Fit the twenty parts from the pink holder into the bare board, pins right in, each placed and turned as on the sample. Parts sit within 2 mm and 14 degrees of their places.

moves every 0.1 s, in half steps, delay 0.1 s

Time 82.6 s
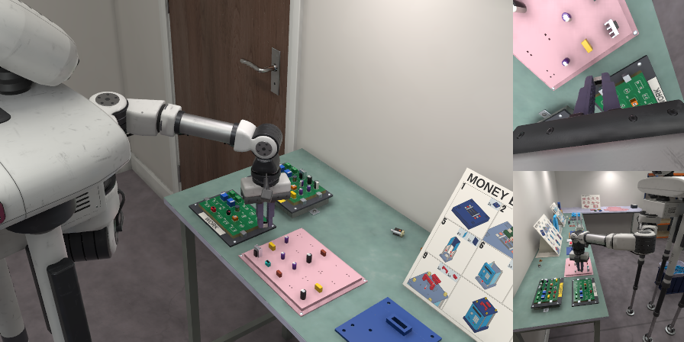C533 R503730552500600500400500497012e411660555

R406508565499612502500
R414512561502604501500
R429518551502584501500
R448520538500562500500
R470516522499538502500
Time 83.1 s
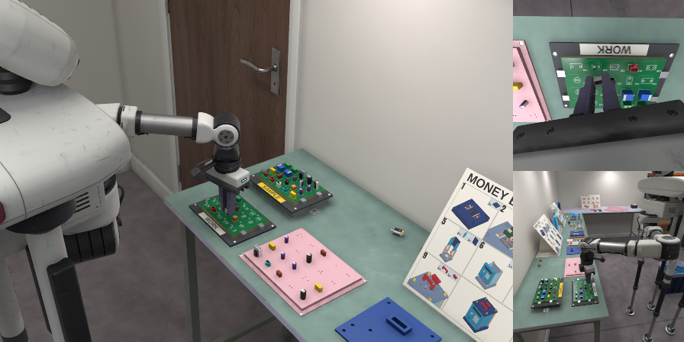C533 R482733567500600500433500574012e393663551

R486510510500520500500
hold
R499502502
hold
hold
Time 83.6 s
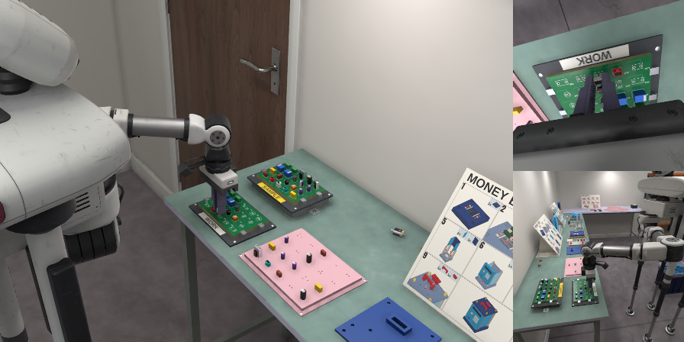C533 R479735570500600500443500582012e392664550

hold
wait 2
R500506500
R500512500
R500514500
R500512500
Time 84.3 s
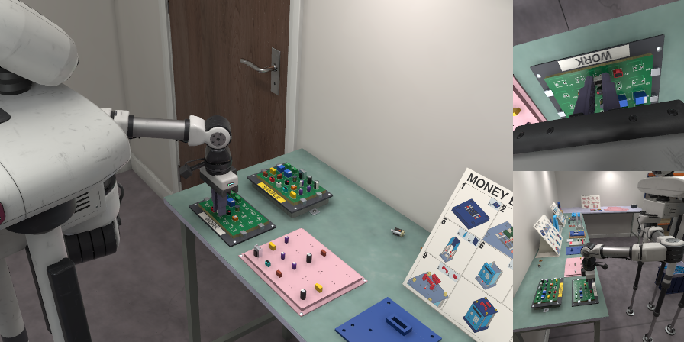C533 R479736569500600500443500582012e392665550

R500510500
R500510500
hold
hold
R500502500500500500510
R500502500500500500505
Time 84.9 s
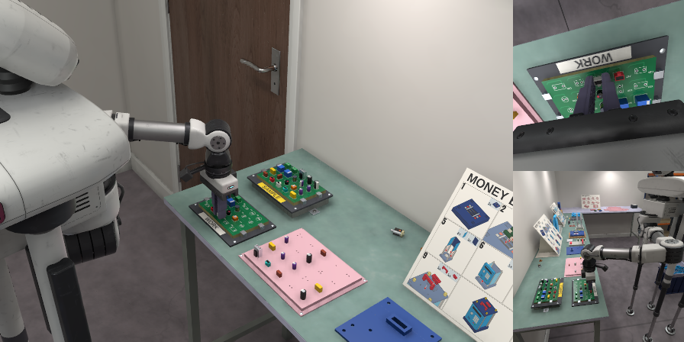C533 R479738569500600500443500582012e392666550

hold
hold
hold
hold
R500498500
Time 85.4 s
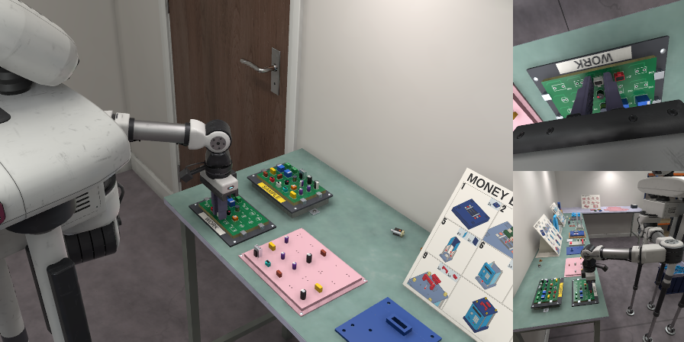C533 R479738569500600500443500582017e392666550

R500490500
R500480500
R501470496
R505466489500500500506
R520476469
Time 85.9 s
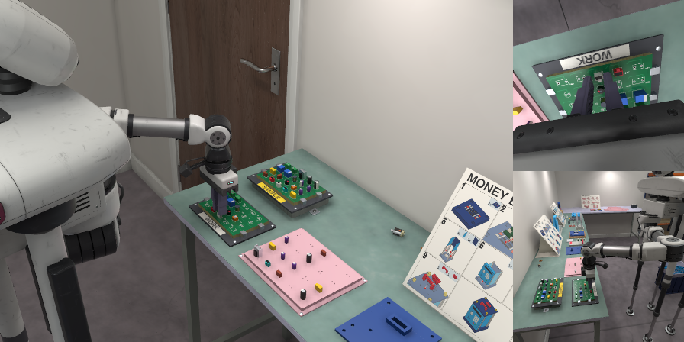C533 R479733569500600500443500582017e392663550

R538490447
R551500424
R560500410
R564500403
R565500401e572502518
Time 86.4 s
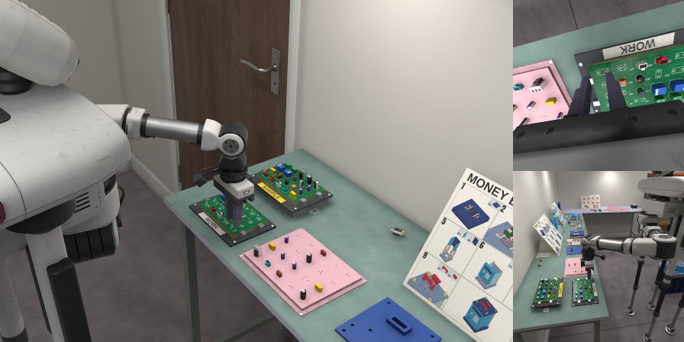C533 R492731550500600500443500582023e403661554

R564502403e579504516
R561502406e582504513
R556502415500500500500e579502510
R547504429e572506506
R535512450
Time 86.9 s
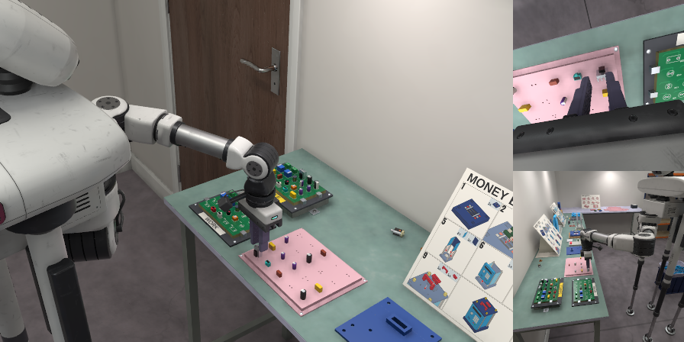C533 R507732527499600501443499582023e423662557

R520518469
R509516484
R504510495
hold
hold
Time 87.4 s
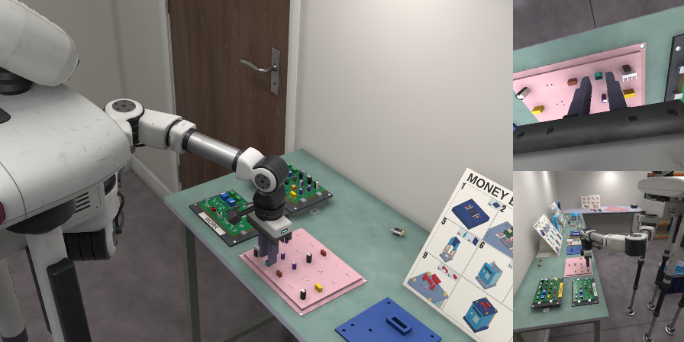C533 R510735523500600500443499582023e428664557

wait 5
R500510500
R500520500
R500522500
R500514500
hold
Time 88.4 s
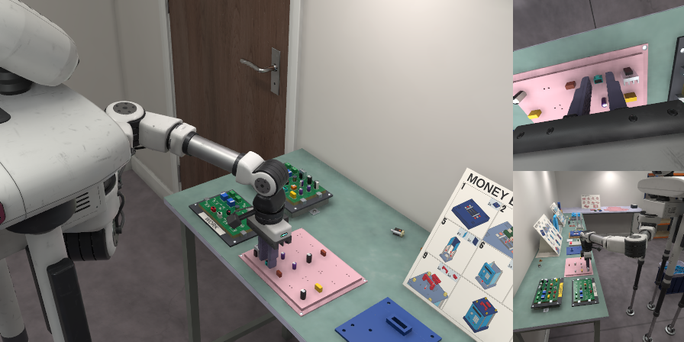C533 R510738523500600500443499582023e428666557

hold
R500500500500500500477
hold
hold
hold
hold
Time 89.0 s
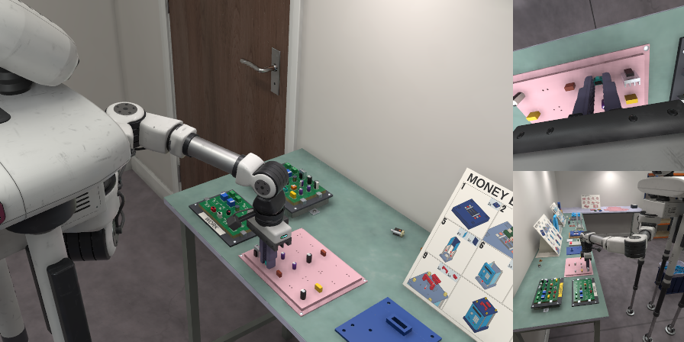C533 R510739523500600500443500582012e428666557

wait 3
R500490500
R500480500
R496464507
R485458521
R465464550
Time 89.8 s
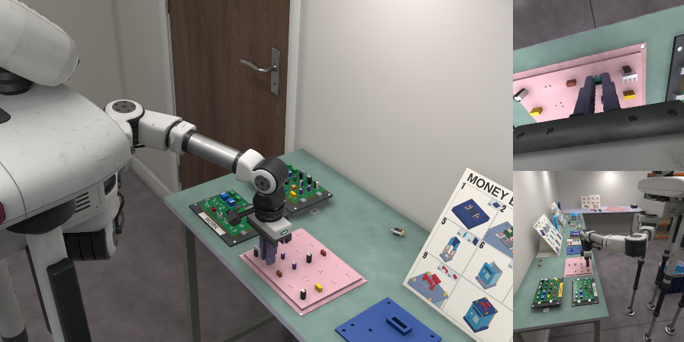C533 R510734524500600500443500582012e426662557

R448478580
R434490603
R428498609
R428506609
R432514602
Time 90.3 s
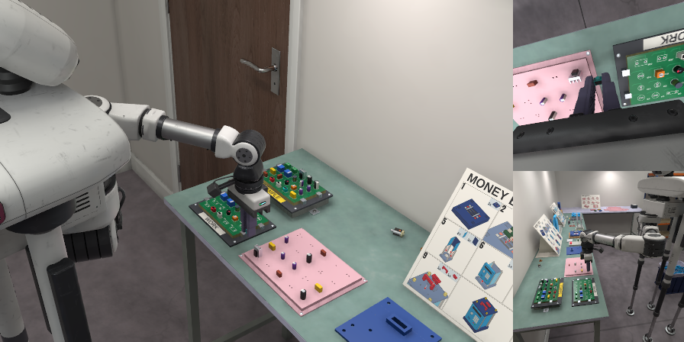C533 R495730546500600500443500582012e403661554

R445520583
R460520561
R476516536
R490510520
hold
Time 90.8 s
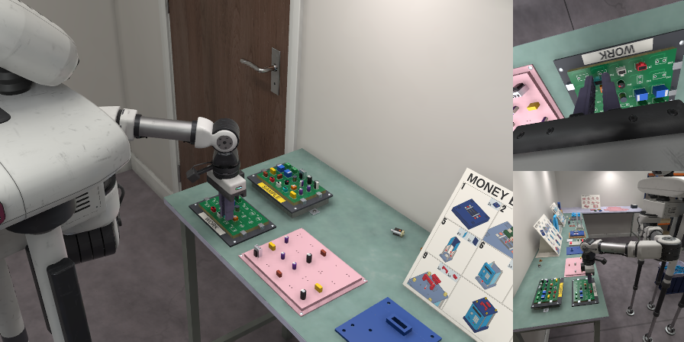C533 R484734563499600500443500582012e395664551

R499502502
hold
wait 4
R500506500
R501512498
R501514498
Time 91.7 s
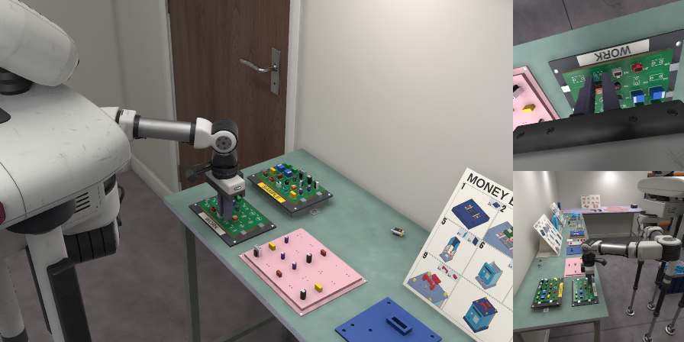C533 R483735563499600500443499582012e395664551

R500512500
R499510502
R500510500
R500506500
hold
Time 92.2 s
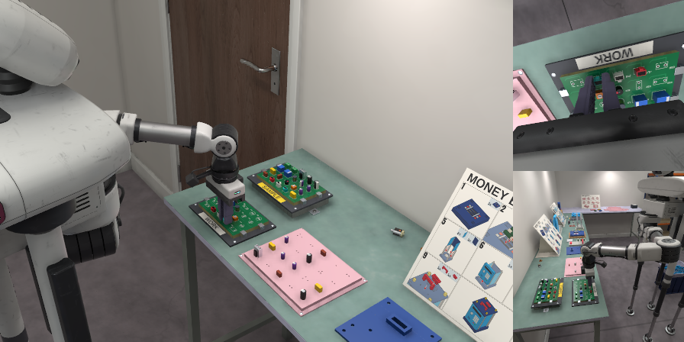C533 R483738563499600500443499582012e395665552

hold
R500502500500500500510
R500502500500500500505
hold
hold
R500494500
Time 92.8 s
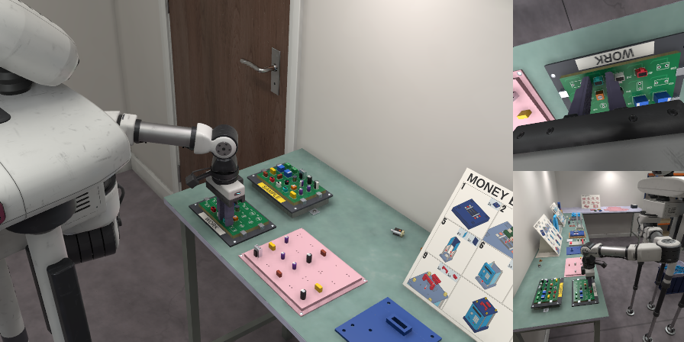C533 R483738563499600500443499582017e395666552

R500484500
R501474498500498500500
R504466495500494500500
R516470476500478500500
R535484450500456500500e529492509
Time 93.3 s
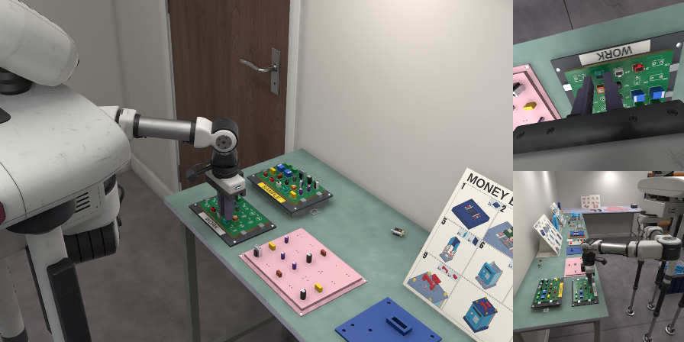C533 R484732561500600500438500578017e396662552

R552496422500430500500e548498515
R564502403500412500500e565496518
R571500392500402500500e586492519
R575500389500398500500e595494517
R575500389500398500500
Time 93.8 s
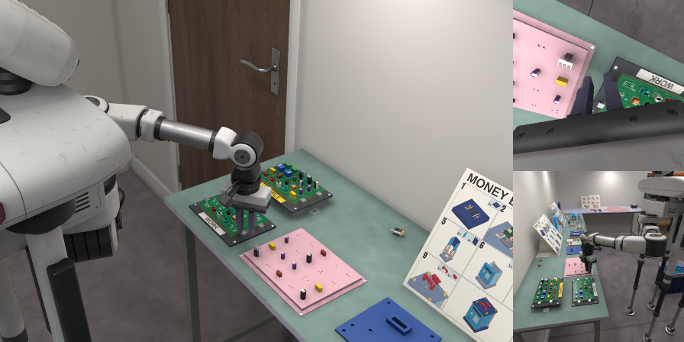C533 R501731538499600501401499515017e414661556

R571502394498402499500
R562506404498412499500
R549512423500428500500
R536516446501448498500
R522514469501470498500
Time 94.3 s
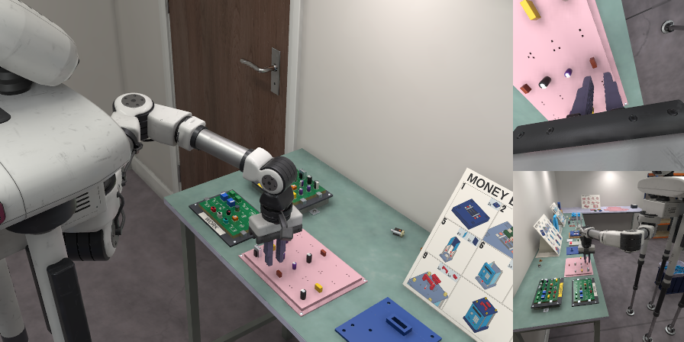C533 R515734516499600501414500449017e437660556

R509510486498486499500
hold
hold
hold
hold
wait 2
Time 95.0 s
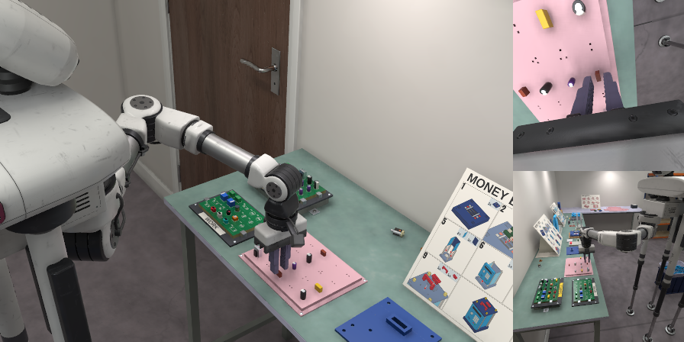C533 R516735514499600500418500443017e438661556

hold
R502510501
R502520501
R500522500
R500514500
R500506500
hold
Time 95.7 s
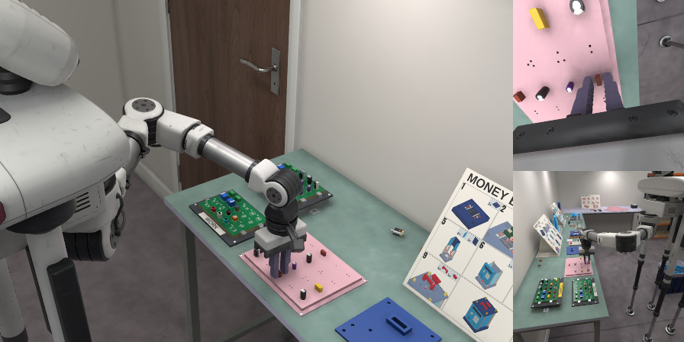C533 R517739514499600500418499443017e439663556

hold
R500500500500500500483
hold
hold
hold
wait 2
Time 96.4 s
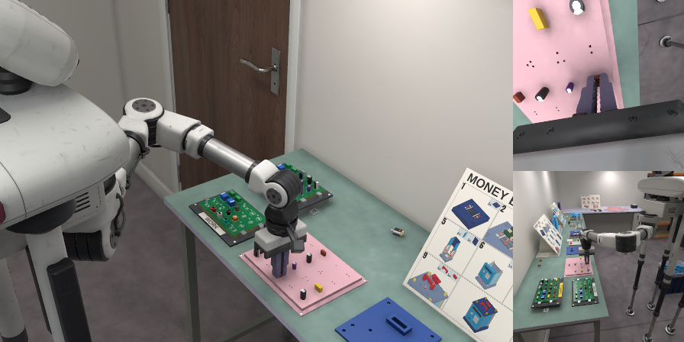C533 R517739514499600500418499443006e439663556

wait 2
R500490500
R497480501
R489466515
R477458535
R456462566
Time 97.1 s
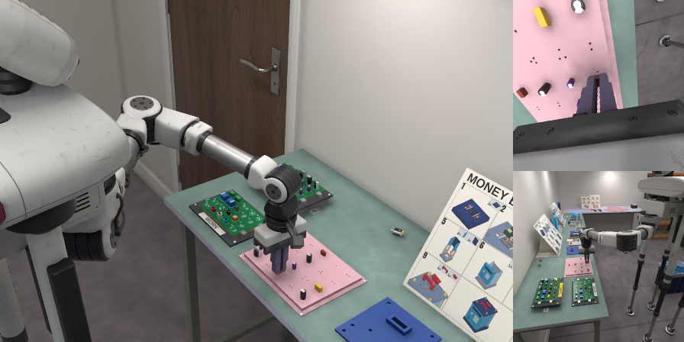C533 R515734516500600500418500443006e434659556

R438476592
R425490611
R420498615
R419500617e396506484
R421500618e405510481
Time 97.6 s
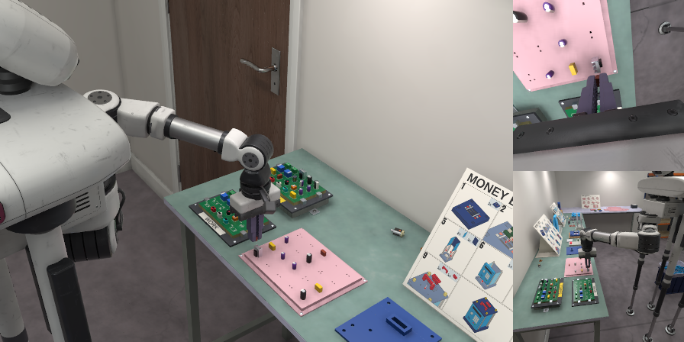C533 R498729541500600500418499443006e408658554

R421500620
R421502618
R423508612
R430516604
R444520585
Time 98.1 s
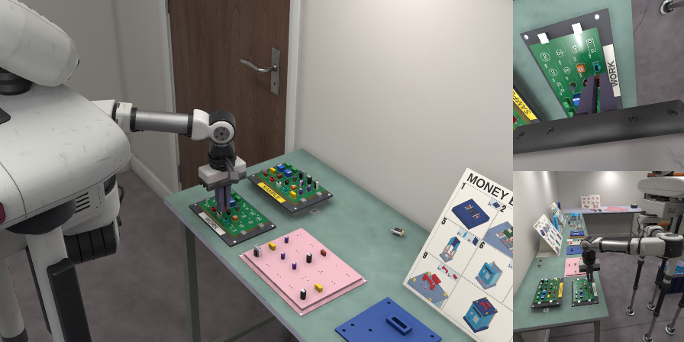C533 R478730570499600499418499443006e390661549

R459520563
R476516536503500499500
R488510519
R496504507
hold
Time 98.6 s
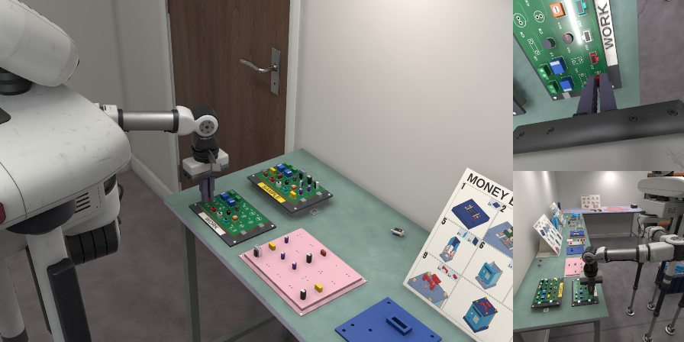C533 R470734582500600500418500443006e387663548

hold
hold
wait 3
R500506500
R500514500
R500516500
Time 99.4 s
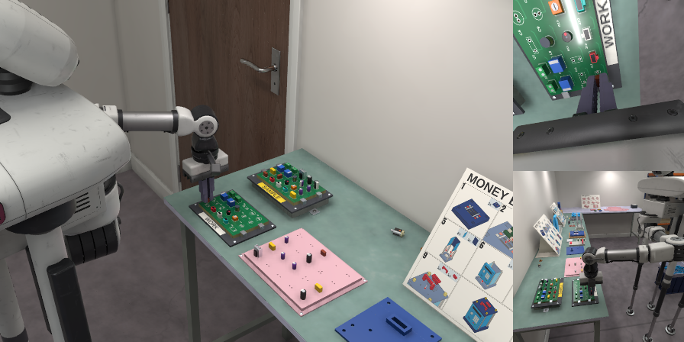C533 R470736582500600500418500443006e387664548

R500512500
R500510500
R500510500
hold
hold
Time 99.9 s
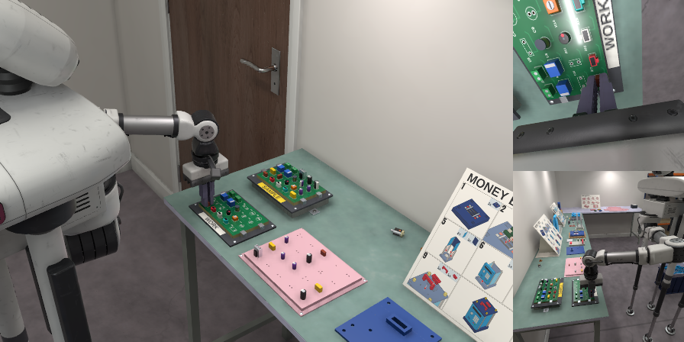C533 R470738582500600500418500443006e388665548

R500502500500498500510
R500502500500498500505
hold
hold
hold
hold
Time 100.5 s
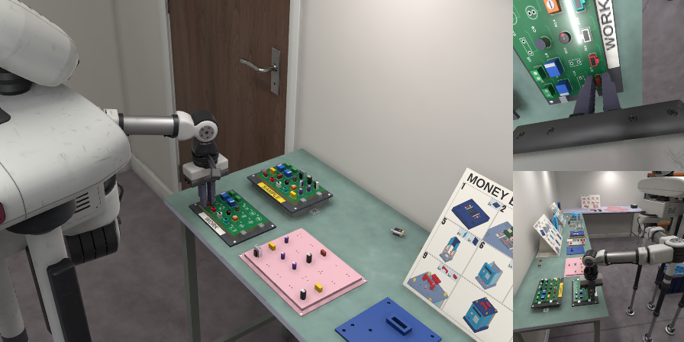C533 R470738582500600500418500443011e388665548

R500498500
R500490500
R500480500
R503470497
R511468491500502500506
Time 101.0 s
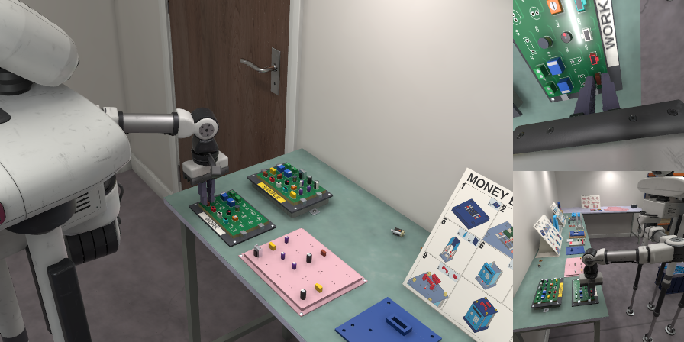C533 R470735582500600500418500443011e388663548

R537476476
R564492457
R593500439499500502500
R609502427
R615500421
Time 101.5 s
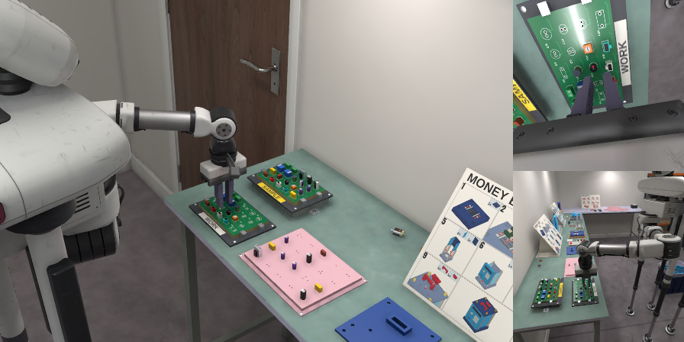C533 R488732570499600500418499443017e401661553

R615500421
R617500421
R617500421e610508511
R617500421e614512504
R614500423
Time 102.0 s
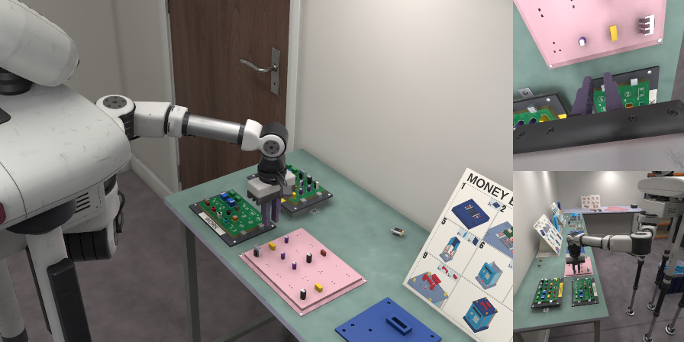C533 R518732550499600500418499443017e429662557

R611500426
R601502431
R582510444
R561516458
R537516476
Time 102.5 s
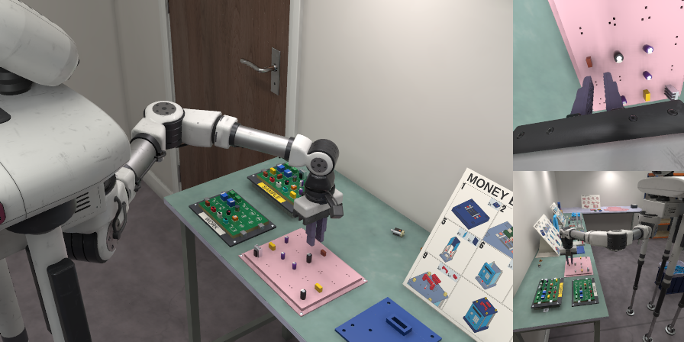C533 R541734535498600500418499443017e454664552

R518510489
R506504495
hold
R500500500
hold
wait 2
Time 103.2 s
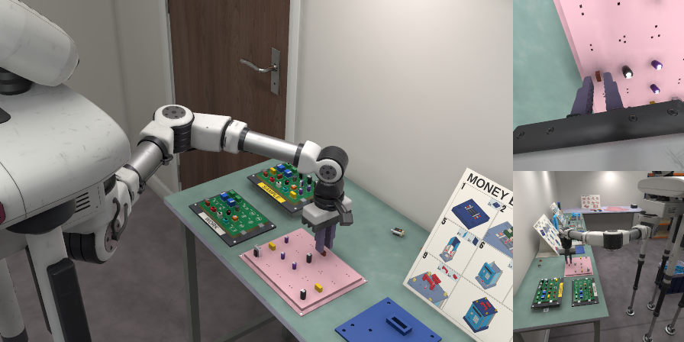C533 R543735533499600500418499443017e456665552

hold
R500510500
R500520500
R500522500
R499514502
hold
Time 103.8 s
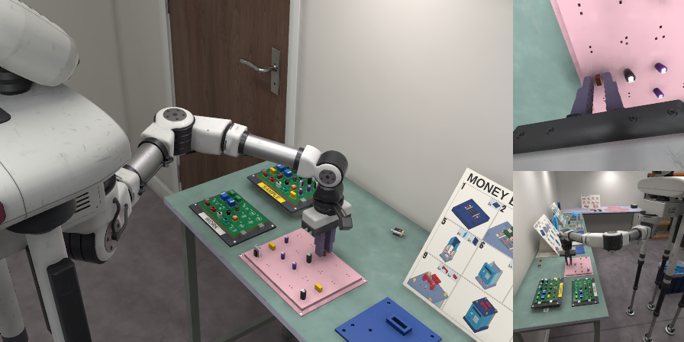C533 R543739533499600500418499443017e457667552

R500502500
R500500500500500500483
hold
R500500500
hold
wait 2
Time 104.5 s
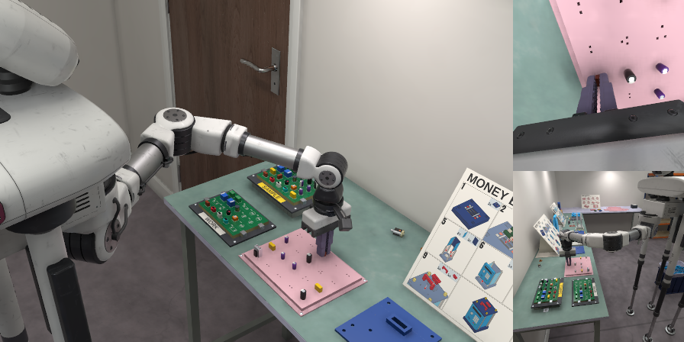C533 R543739533499600500418499443006e457667552

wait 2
R500490500
R497480501500498500500
R486464510500490500500
R468458523500478500500
R438464545500458500500
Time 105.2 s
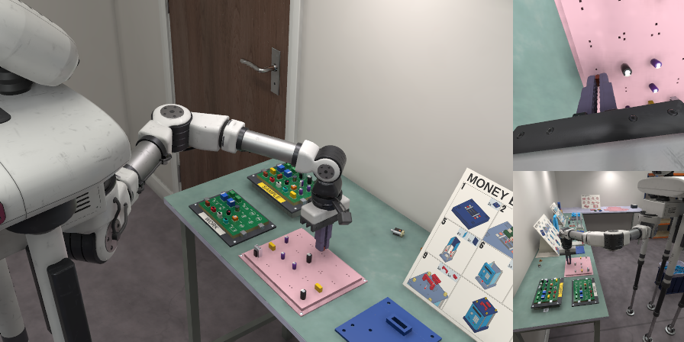C533 R540733535499600500422500437006e453663553

R413478563500440500500
R397490575500428500500
R392496577500422500500
R391500581499420502500e389496505
R391502581499422502500
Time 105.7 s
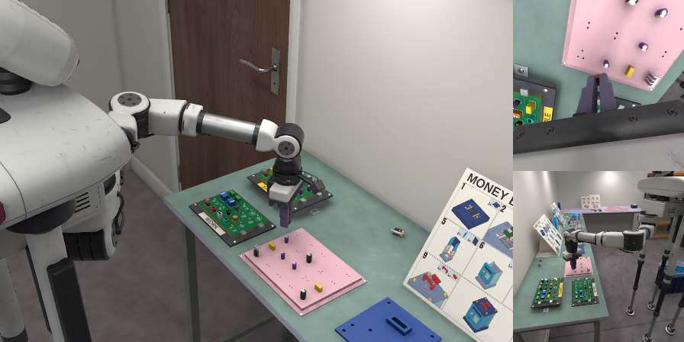C533 R515730553500600500473500404006e426659556

R391502581500422500500
R391500579500424500500
R396506577500426500500
R404514571500432500500
R423520558500444500500
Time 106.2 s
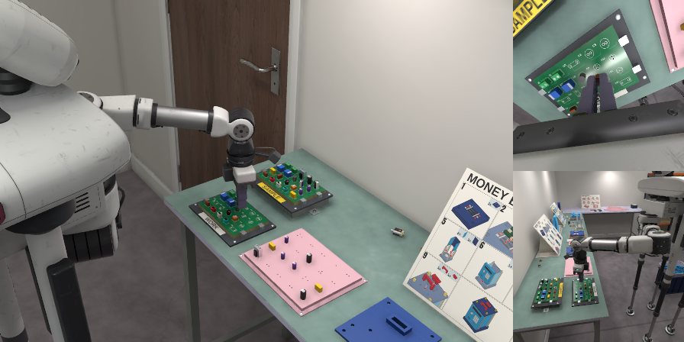C533 R488731573500600500538500408006e402658553

R443520543499460502500
R467516525499476502500
R483510514500488500500
hold
hold
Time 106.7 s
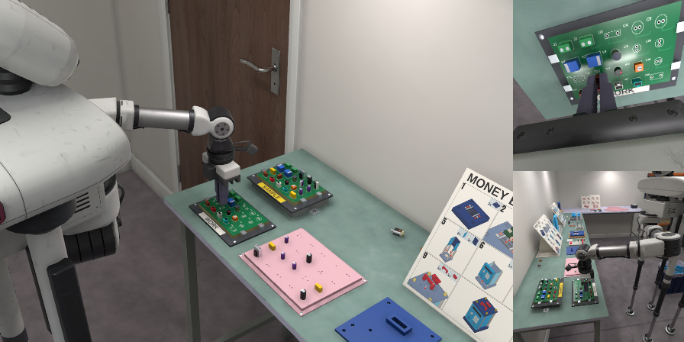C533 R480734579500600500557500418006e396659551

hold
hold
R500500500
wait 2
R500506500
R500510500500498500500
R500512500
R500510500
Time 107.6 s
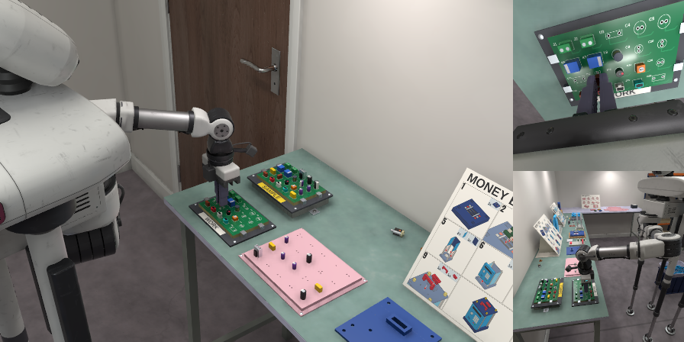C533 R480736579500600500557500418006e396660551

R500510500
R500512500
hold
hold
R500504500500500500510
R500504500500500500505
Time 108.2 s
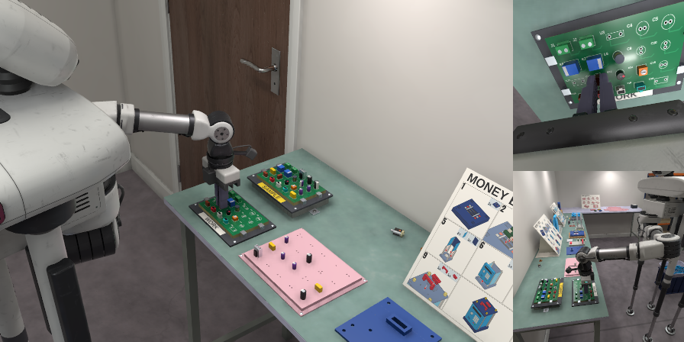C533 R480737579500600500557500418006e396661551

hold
hold
hold
R500490500
R500480500
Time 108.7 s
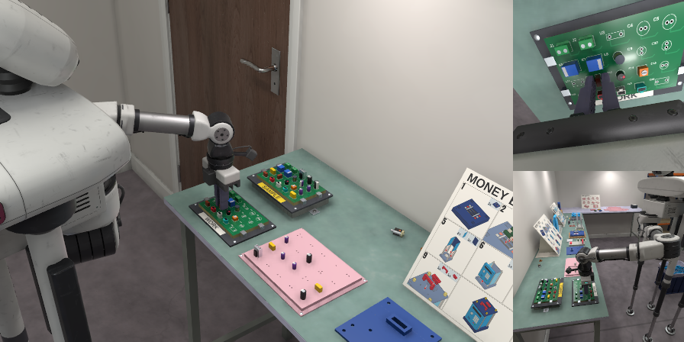C533 R480738579500600500557500418011e396661551

R503470497
R507468490500500500517
R524478470
R542490446
R562500423
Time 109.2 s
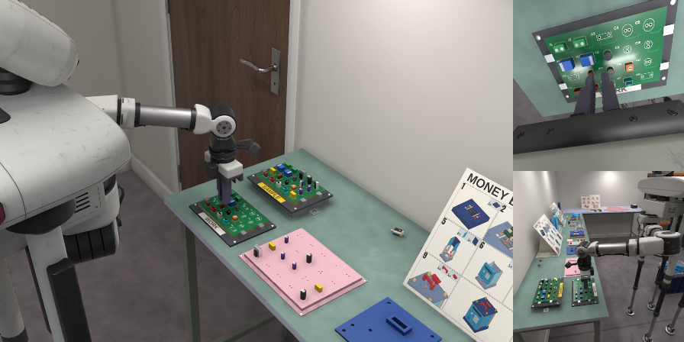C533 R484732574500600500557500418020e398657552

R572500411
R576500404e566502517
R574500404
R573502408
R569502415500502500500
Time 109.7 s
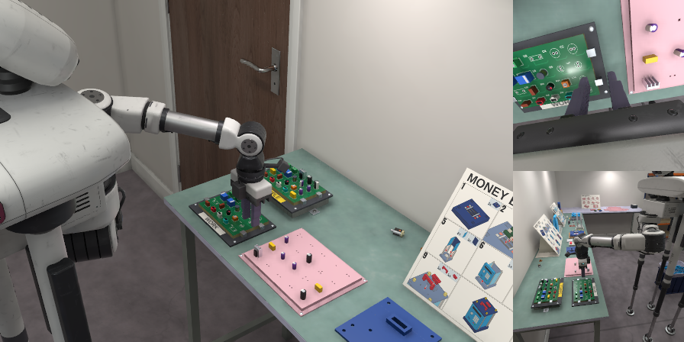C533 R503732550500600500557500418028e415657555

R555508431
R539514449
R522514469
R511510485
R506504495
